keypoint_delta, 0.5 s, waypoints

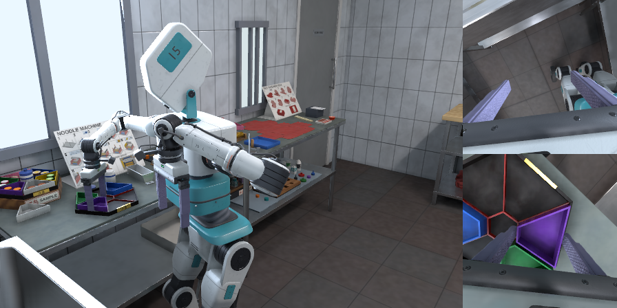R -583 732 1504, 0 100 0, -17 0 -99, 98. L -170 521 996, 0 100 0, -58 0 82, 128. Base. Camera 1626, 0 32 95, 100 0 0

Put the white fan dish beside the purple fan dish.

R490460495511500498489500502 L499500499 B500500500
